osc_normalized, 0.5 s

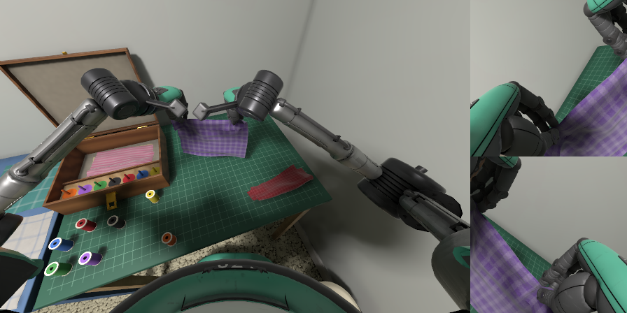R 492 6 243, 27 2 -96, 92 29 26, 0, tips 15 39 125, 21 52 126, 4 50 125, -12 47 122, -28 49 109. L 493 163 246, 26 0 -96, -94 24 -26, 0, tips 16 -43 123, 21 -57 125, 5 -55 125, -13 -52 122, -28 -53 109. Base. Head 0 48. Camera 108 0 550, 62 0 -79, 0 -100 0

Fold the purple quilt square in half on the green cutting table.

[0.128, 0.106, 0.199, -0.001, -0.066, -0.030, 1.00, 0.000, 0.000, 0.000, 0.000, 0.000, 0.000, 0.000, 0.000, 0.000, 0.000, 0.000, 0.000, 0.000, 0.000, 0.000, 0.155, 0.104, 0.203, -0.003, -0.068, -0.032, 1.00, 0.000, 0.000, 0.000, 0.000, 0.000, 0.000, 0.000, 0.000, 0.000, 0.000, 0.006, 0.000, 0.000, 0.000, 0.000, 0.000, 0.000, 0.000, 0.000, 0.000]
